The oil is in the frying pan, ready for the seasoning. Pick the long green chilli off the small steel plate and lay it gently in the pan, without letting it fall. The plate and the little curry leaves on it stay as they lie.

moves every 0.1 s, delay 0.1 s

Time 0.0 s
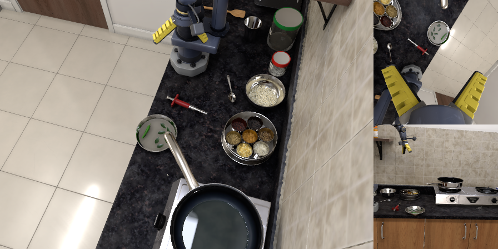C562 R493661395487597478403482482088e487607453

hold
R493503498501498501500
R482509494502496502500e483508491
R471517489503495504500
R462523485504496506496
R456526484503498508500
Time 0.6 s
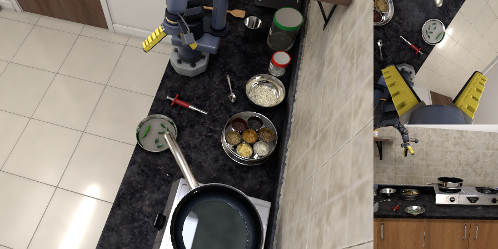C562 R484667392483597480405479476086e481610449

R455527483502500509494
R456527483501503510500
R456528485500506511493
R457529485498508512500
R458531486498509512492
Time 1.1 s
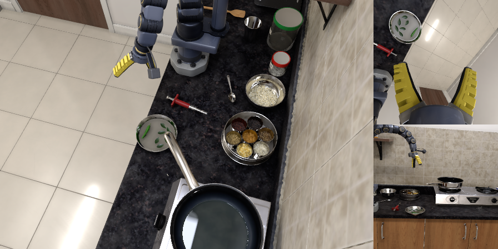C562 R459682382465593484409463480073e475618437

R461533485496511513500e506515468
R465536484494513513493e510518462
R473542486493514512500e514524459
R482548487491514511492
R492552489489513509500
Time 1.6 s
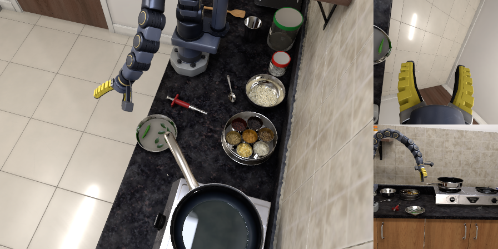C562 R441703374443581488418443503058e478627419

R501553492488513507492
R509552497487513506500
R514551501485512505492e540549474
R516544503483510504500e540548484
R516536503483507503500e542547494
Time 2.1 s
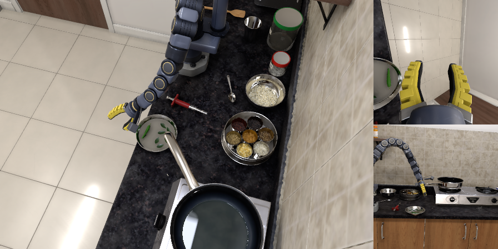C562 R444731373431571485429439536043e495651399

R512526503486505501500e534537500
R506513502e514518501
Re500501499
R500499499499500500500e494495498
Re493495497
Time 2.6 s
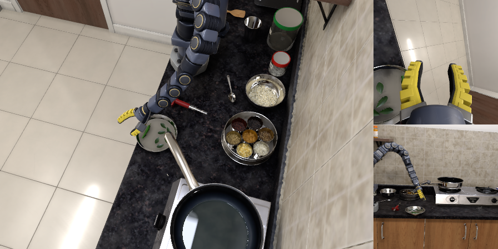C562 R448740374429567479433444549043e508666398

hold
Re492495498
Re489493497
Re489494497
Re489495498
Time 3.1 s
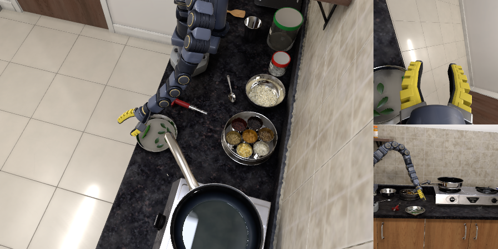C562 R448740374429567479433444549043e504663396

R500500500e488495498
Re487495499
R500500500500500500492e487496499
R503508500494499499500e492505499
R507519500487498497491e491515499
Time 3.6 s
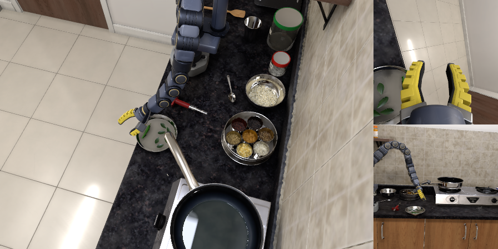C562 R448740374429567478433445549037e497660396

R511526501486496492500e483517500
R512527500488493488500
R510525504492492485500e457510510
R510522506494492483500e444508518
R509517507495491483500e439508526
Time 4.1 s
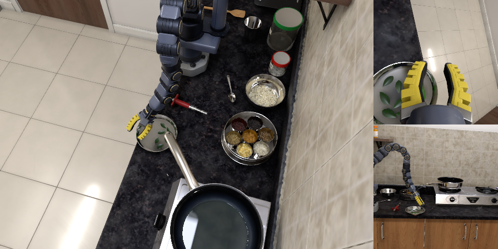C562 R453753376446573459420470551030e485667397

R510514508497491484500e442510531
R509509507497491486500e453509530
R507505506496492488500
R506502505497494491500
R504501503499496494500
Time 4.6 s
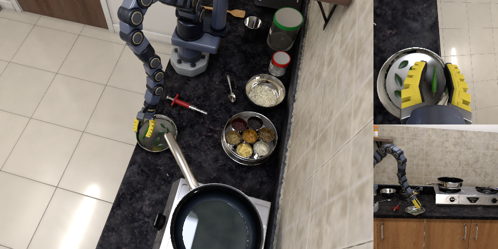C562 R458759380474581447408496540030e458672412

R502500502499497497500
R501500501
R501500500500500500500
hold
R500500500
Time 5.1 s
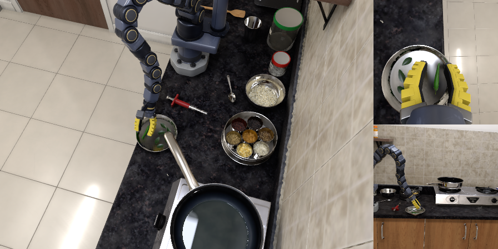C562 R459759381478581446407500537030e454672415

Re503498496
Re508496492
Re511495490
Re512496489
R501500499e513496490
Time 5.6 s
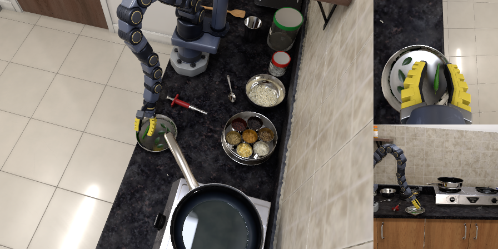C562 R459759381478581446407500537030e457671412

R501500500500500500488e512497492
R501501506501500499500e506498497
R502504511503500498500e512499493
R503514515505500498500e512507490
R503522516505501498500e499517494
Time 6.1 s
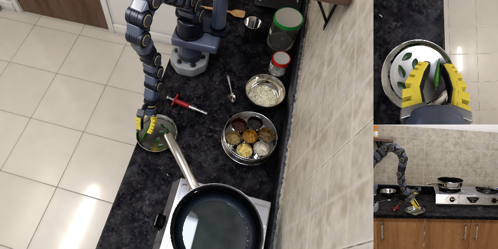C562 R460760384479583449407500537020e463670408

R502519510503501499500e490518500
R501513504501500500494e490513501
R500510501501500500500e492511501
R500508500e493509501
R500505500e494506502
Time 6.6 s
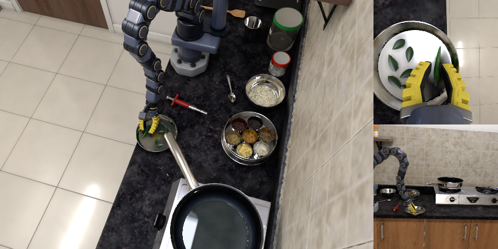C562 R460769388480586453408500538016e460678407

R500503500e494504503
hold
hold
hold
R500500500500500500491
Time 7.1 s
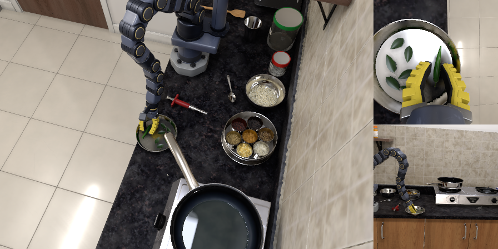C562 R461770388480586453407500538016e458680408

hold
hold
hold
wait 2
R500495499
R500487498e499488506
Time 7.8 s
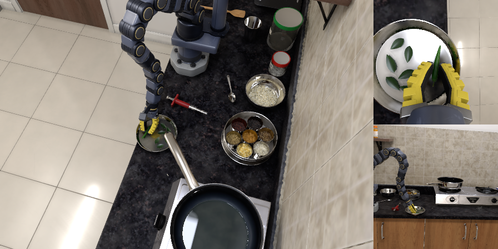C562 R461770388480586453407500538009e458680408

R502478494e498478511
R503471491e500473512
R504472489e504473510
R504475488e507477506
R504482490e508483502
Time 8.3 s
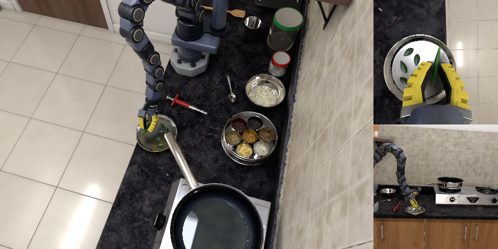C562 R462758384480586452407500538009e458668413

R502488492
R502495497
hold
R500500500
hold
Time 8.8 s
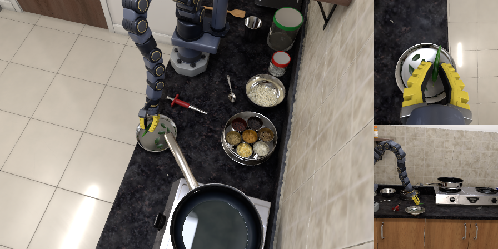C562 R463753381481586452407500538009e461663413

R499499498
R497493490499499500500
R495486480498497501500
R494478468496495501500
R495472460496493500500
R497469458496493501500
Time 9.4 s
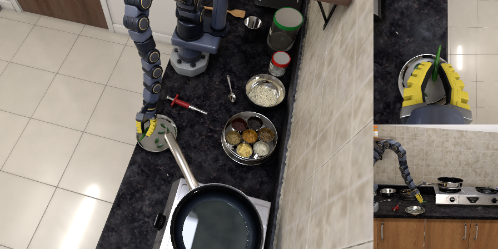C562 R461747373482584449406501534009e463658411

R499467457495493501500
R502468458496493500500
R506469459496492499500
R509469458496492500500
R512470458496492500500
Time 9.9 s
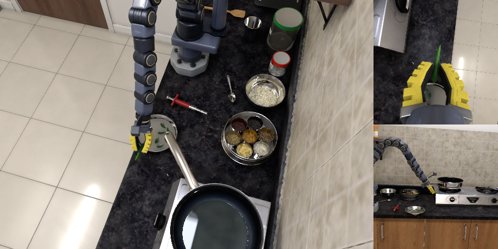C562 R462730349490580441402503520009e469649406

R517472459497492500500
R520473459497492500500
R523476459496492500500
R526479460496491500500
R530482461497491500500
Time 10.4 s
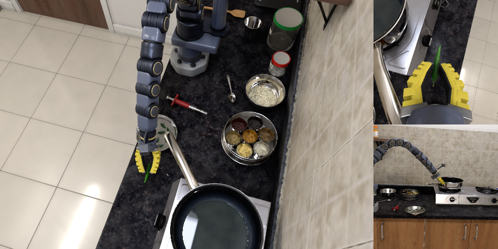C562 R472715327499576435400503505009e479645396

R533484462497491500500
R535488463497491501500
R538491464496491501500
R540495466496491500500
R541498468496491500500
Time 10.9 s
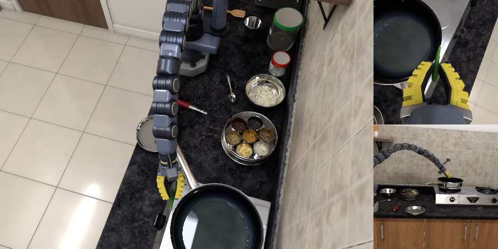C562 R490708306510573432401502488009e489651385

R543502471496492500500
R543504473496492500500
R538506477496493500500
R531507483496494500500
R522505489497496500500
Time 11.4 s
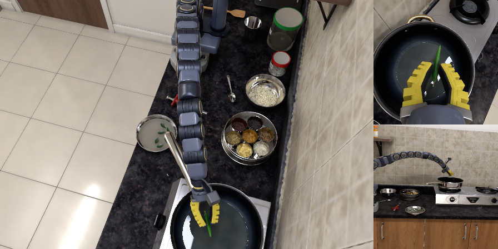C562 R513709291520568430404501473009e499665374

R515504493498497500500
R507501497
hold
hold
hold
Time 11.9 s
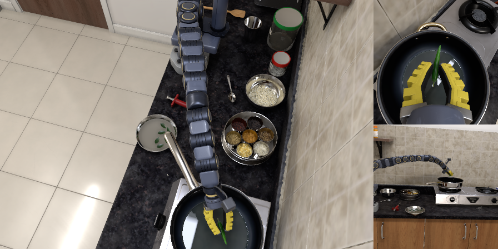C562 R520711288524566428405500468009e503671372

R498509499500499500500
R498519498501498500500
R497526498502497500500
R497530498501497501500
R497536498501497501500
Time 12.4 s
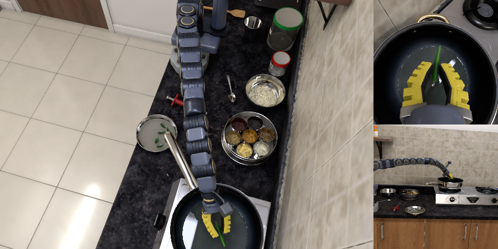C562 R519719287526567430406500465009e501677370

R499539499502497501500
R499529499501498500500
R500519500
R500512500
R500507500
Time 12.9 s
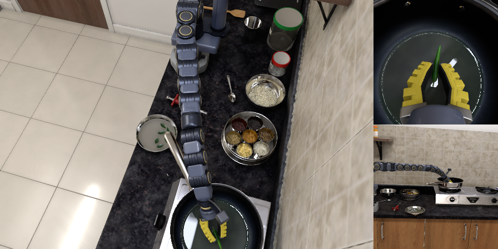C562 R519735287528568432408500462009e499690368

R499504500
R499503500
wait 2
R500501500
hold
R500501500500500500517
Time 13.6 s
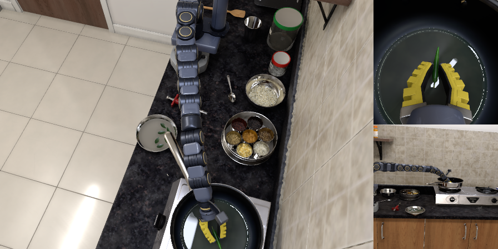C562 R518736287528568432408500462009e499692368

hold
hold
hold
R500498500
R500494500
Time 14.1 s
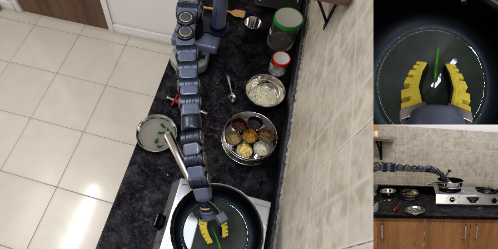C562 R518736287528568432408500462026e499692368

R500486500500500500514
R499478502
R498469505500500500529
R496461509
R494456516500500500516
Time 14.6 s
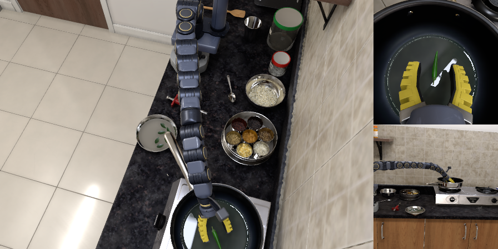C562 R518727288528568432408500462056e499683369

R491455524
R488462529501500500517
R487471530
R490480527
R492489520500500501500
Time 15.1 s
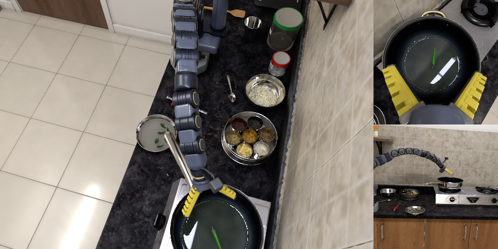C562 R513706300528568432408500462088e497656381

R496495512
R498498505
hold
hold
hold
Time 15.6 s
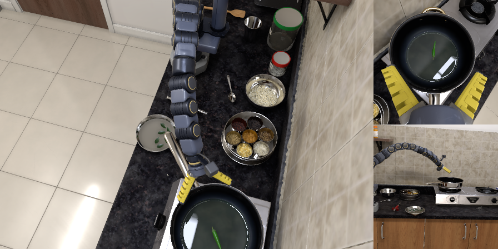C562 R510703306528568432408500462088e496649385

R500500500
hold
hold
hold
hold
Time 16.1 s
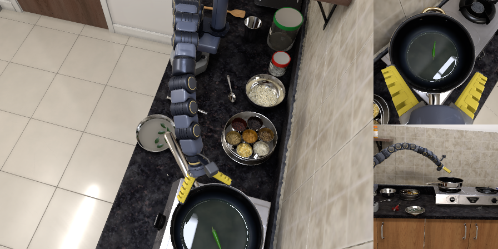C562 R510703306528568432408500462088e496649385

hold
hold
hold
hold
hold
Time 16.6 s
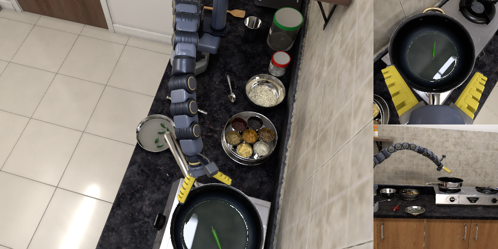C562 R510703306528568432408500462088e496649385

done
